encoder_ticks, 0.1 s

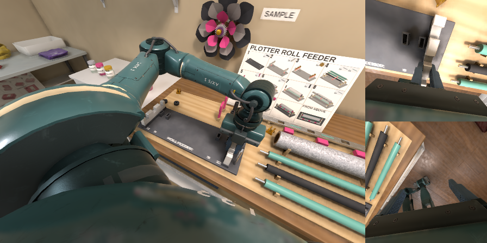R joints 144 77 -126 125 -71 98 -114, 329 -328 1042, 0 0 -100, -34 -94 0, 110. L joints 94 44 -98 120 -89 84 95, 373 146 914, -3 0 -100, 34 -94 -1, 18. Torso joints 365. Base. Head 50 45. Camera 81 62 1296, 45 54 -71, 77 -64 0
3685,2924,618,3471,1241,3163,745,110,3114,2551,933,3412,1039,3007,3130,18,365,0,0,2048,2617,2561

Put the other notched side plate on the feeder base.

3685,2925,618,3471,1240,3163,745,110,3110,2549,925,3427,1009,3000,3149,0,365,0,0,2048,2615,2560
